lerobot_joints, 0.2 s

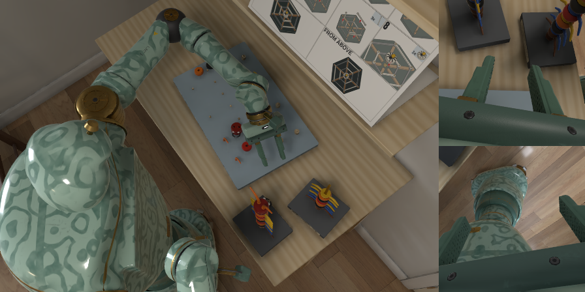R joints 117 46 -80 139 -102 116 -123, 282 -159 293, 0 0 -100, 0 -100 0, 110. L joints 89 59 -94 112 -89 49 -46, 475 143 155, 17 -67 -72, -97 -25 -1, 43. Torso joints 340. Base. Camera 399 -243 1187, -6 40 -92, 99 -10 -11
{"right_j1.pos": 116.6, "right_j2.pos": 46.1, "right_j3.pos": -80.3, "right_j4.pos": 139.4, "right_j5.pos": -101.5, "right_j6.pos": 116.3, "right_j7.pos": -123.2, "right_grip.pos": 100, "left_j1.pos": 88.7, "left_j2.pos": 58.9, "left_j3.pos": -93.7, "left_j4.pos": 111.9, "left_j5.pos": -88.6, "left_j6.pos": 49.3, "left_j7.pos": -46.4, "left_grip.pos": 39, "t1.pos": 339.9, "forward.pos": 0.0, "left.pos": 0.0, "turn_left.pos": 0.0}

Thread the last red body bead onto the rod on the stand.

{"right_j1.pos": 116.6, "right_j2.pos": 46.0, "right_j3.pos": -80.3, "right_j4.pos": 139.3, "right_j5.pos": -101.6, "right_j6.pos": 116.3, "right_j7.pos": -123.2, "right_grip.pos": 100, "left_j1.pos": 84.6, "left_j2.pos": 62.0, "left_j3.pos": -93.3, "left_j4.pos": 108.8, "left_j5.pos": -78.1, "left_j6.pos": 59.3, "left_j7.pos": -76.5, "left_grip.pos": 39, "t1.pos": 339.9, "forward.pos": -0.1, "left.pos": 0.2, "turn_left.pos": 0.0}
